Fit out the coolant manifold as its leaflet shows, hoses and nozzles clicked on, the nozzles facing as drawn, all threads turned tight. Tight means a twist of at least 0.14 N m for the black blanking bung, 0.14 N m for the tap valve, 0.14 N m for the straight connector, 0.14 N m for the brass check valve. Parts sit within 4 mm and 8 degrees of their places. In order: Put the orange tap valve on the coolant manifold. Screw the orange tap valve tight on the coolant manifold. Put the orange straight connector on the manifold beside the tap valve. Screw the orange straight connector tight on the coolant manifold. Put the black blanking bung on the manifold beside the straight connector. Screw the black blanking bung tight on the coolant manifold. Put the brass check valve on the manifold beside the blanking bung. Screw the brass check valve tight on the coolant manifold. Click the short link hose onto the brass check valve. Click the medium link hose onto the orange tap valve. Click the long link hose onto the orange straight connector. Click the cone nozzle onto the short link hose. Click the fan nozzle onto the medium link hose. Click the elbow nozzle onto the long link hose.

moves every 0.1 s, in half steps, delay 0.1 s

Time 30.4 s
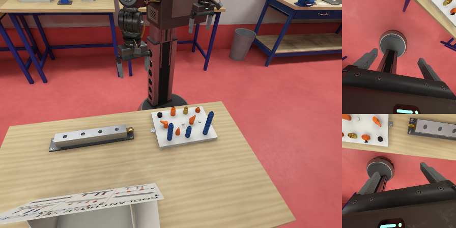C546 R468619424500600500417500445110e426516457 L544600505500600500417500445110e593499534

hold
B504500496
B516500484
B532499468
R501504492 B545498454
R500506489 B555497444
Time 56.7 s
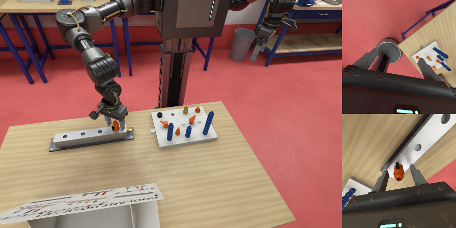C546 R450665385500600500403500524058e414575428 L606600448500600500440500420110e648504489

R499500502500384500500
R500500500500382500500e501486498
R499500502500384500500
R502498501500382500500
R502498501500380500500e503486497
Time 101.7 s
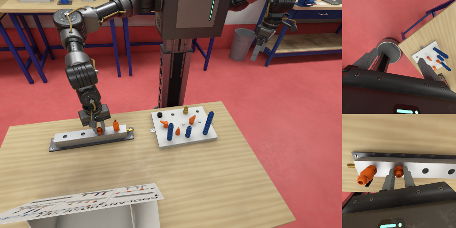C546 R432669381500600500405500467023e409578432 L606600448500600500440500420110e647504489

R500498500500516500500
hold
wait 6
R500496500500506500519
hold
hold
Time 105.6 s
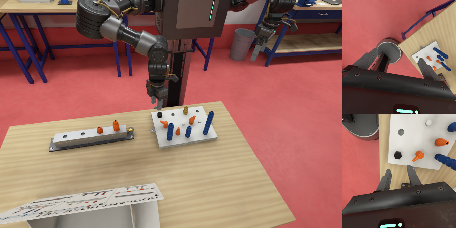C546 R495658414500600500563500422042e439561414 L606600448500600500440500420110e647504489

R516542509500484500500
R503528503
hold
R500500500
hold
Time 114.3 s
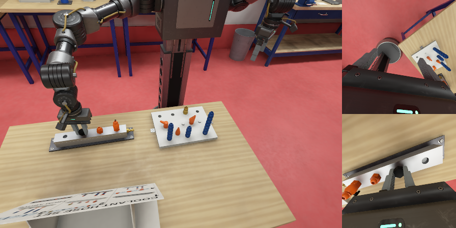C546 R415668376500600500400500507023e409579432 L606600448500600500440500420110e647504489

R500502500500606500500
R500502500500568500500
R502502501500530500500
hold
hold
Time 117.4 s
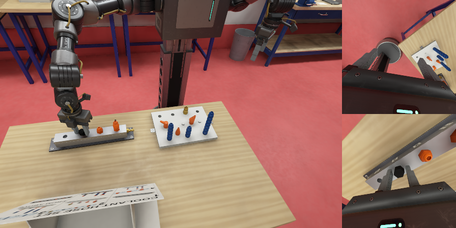C546 R415668376500600500600500509036e411569430 L606600448500600500440500420110e647504489

R498500499500384500500
R498500499500384500500e500502500
R501498498500384500500e498506499
R502500501500384500500
R499500502500392500464
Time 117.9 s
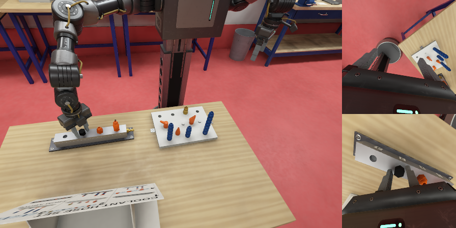C546 R415668376500600500546500589036e411569430 L606600448500600500440500420110e647504489

R499498502500428500500
R500498500500470500500
hold
hold
hold
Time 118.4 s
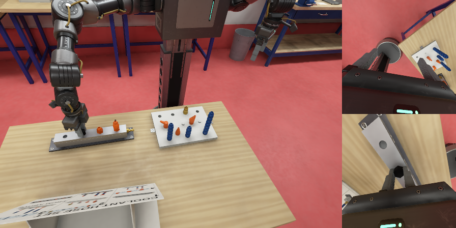C546 R415668376500600500505500600023e411568430 L606600448500600500440500420110e647504489

R500500500501508498500
R500500500501546498500
R500500500500586500500
R500500500500612500500
R500500500500616500500
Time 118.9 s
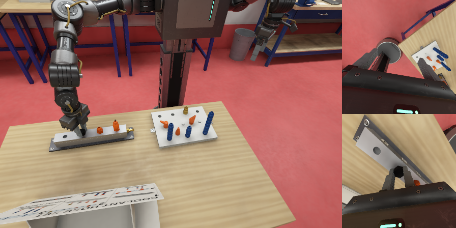C546 R415668376500600500551500586023e410570431 L606600448500600500440500420110e647504489

R500500500500618500500
R500500500500616500500
R501500498500616500500
R501502498498618499500
R501502498498616499500
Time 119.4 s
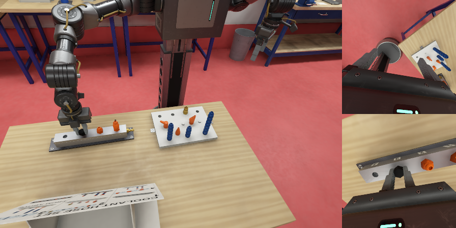C546 R415668376500600500600500502023e409574431 L606600448500600500440500420110e647504489

R501500498500614500500e500508504
R500500500500616500500
R500500500500616500500
R500500500500616500500
R500500500500618500500
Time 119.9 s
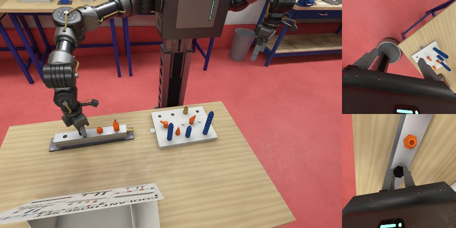C546 R415668376500600500556500417023e409577432 L606600448500600500440500420110e647504489

R500500500500618500500
R500500500500616500500e499506502
R500500500499616502500e499498502
R500500500500616500500
R500500500500616500500e499498502
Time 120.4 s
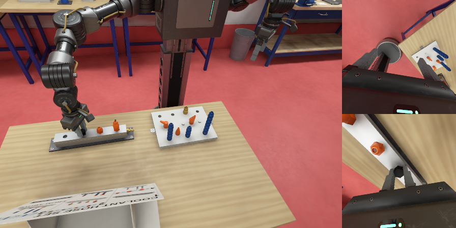C546 R415668376500600500460500408023e409578433 L606600448500600500440500420110e647504489

R500502500500618500500
R500502500500618500500e501498498
R500500500500616500500
R500502500500616500500e500502500
R500500500500616500500e500498496
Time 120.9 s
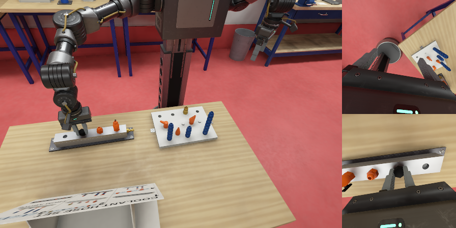C546 R415668376500600500403500476023e409579433 L606600448500600500440500420110e647504489

R500500500500616500500
R500500500500610500500
R500500500500572500500
hold
hold
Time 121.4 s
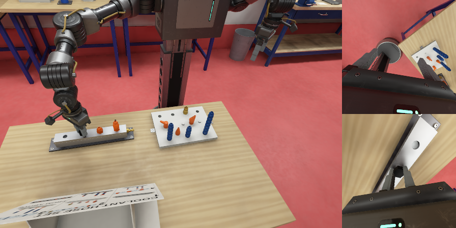C546 R415668376500600500416500555023e409580433 L606600448500600500440500420110e647504489

hold
R500500500500500500513
hold
hold
hold
R502500501500476500500
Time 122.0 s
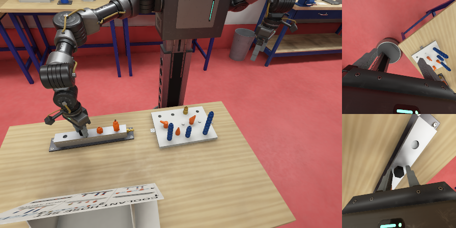C546 R415668376500600500416500555036e409580433 L606600448500600500440500420110e647504489

R502500501500432500500
R500500500500398500500
R499500502500386500500e501482492
R500498500500384500500
R500498500500384500500
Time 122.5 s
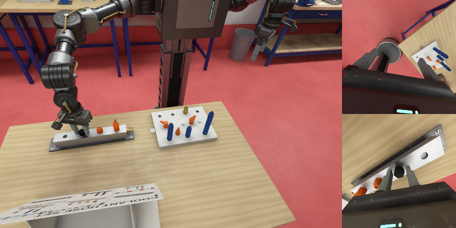C546 R415668376500600500401500489036e409577432 L606600448500600500440500420110e647504489

R500500500500384500500
R500500500500386500500
R499500502499386502500
R500500500499386502500
R500500500500382500500e504482495
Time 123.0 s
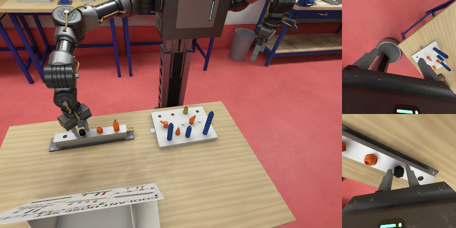C546 R415668376500600500456500410036e409574432 L606600448500600500440500420110e647504489

R502498501500384500500
R502498501500382500500
R500500500500384500500
R500500500500386500500
R500500500500384500500
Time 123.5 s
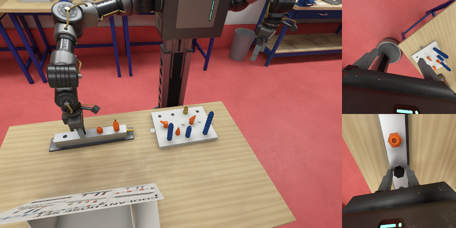C546 R415668376500600500553500415036e410571430 L606600448500600500440500420110e647504489

R500500500500384500500
R500500500500384500500
R500498500500384500500e502496501
R500498500500386500500
R499500502500384500500e497502501
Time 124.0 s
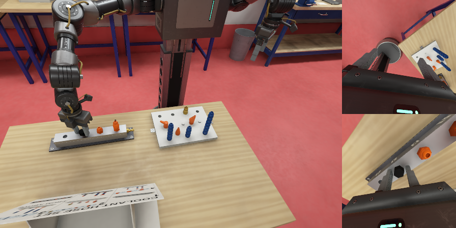C546 R415668376500600500600500499036e411569430 L606600448500600500440500420110e647504489

R500500500500384500500
R499500502500384500500e497502501
R500498500500382500500
R499500502500382500500e497502501
R501500498500382500500
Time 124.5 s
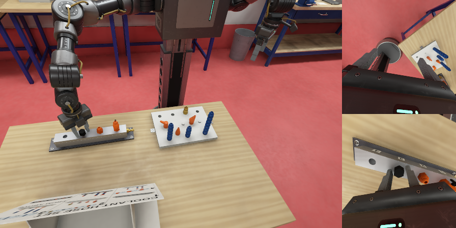C546 R415668376500600500554500584036e411568430 L606600448500600500440500420110e647504489

R500500500500408500464
R500500500500450500500
hold
hold
R500500500500524500500
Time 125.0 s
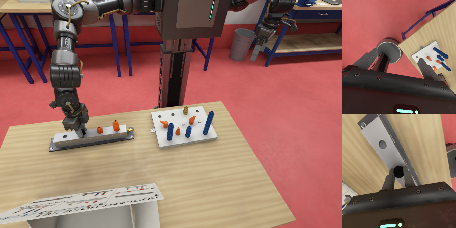C546 R415668376500600500505500600023e411568430 L606600448500600500440500420110e647504489

R500500500500568500500
R500500500500602500500
R500500500500616500500
R500500500500616500500
R500500500500614500500
